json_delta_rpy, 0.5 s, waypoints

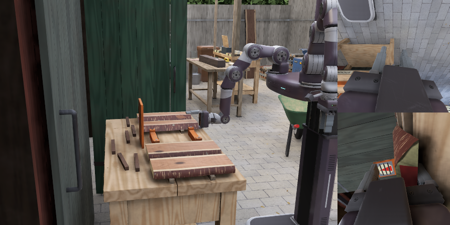R 592 -209 55, 100 1 -1, -1 1 -100, 80. L 163 470 200, 0 0 -100, 18 98 0, 36. Base. Camera 1020 1678 630, -16 -95 -26, -99 16 0

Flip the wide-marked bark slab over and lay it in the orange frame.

{"right": {"position": {"x": 6.7, "y": -0.1, "z": 0.8}, "rotation": {"roll": -0.2, "pitch": -0.1, "yaw": -0.1}, "grip": 0.41}, "left": {"position": {"x": 0.4, "y": -0.3, "z": 0.0}}, "base": {"forward": 0.1, "left": 0.0, "turn_left": 0.0}}
